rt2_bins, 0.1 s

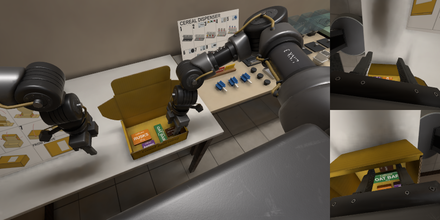R 427 -204 49, 1 17 -99, -100 1 -1, 51. L 433 115 147, 0 0 -100, 98 -18 0, 60. Base. Camera 117 -30 676, 53 -23 -81, -40 -92 0

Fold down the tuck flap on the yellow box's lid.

0 128 128 143 128 128 128 137 128 128 128 128 128 128 116 128 128 128
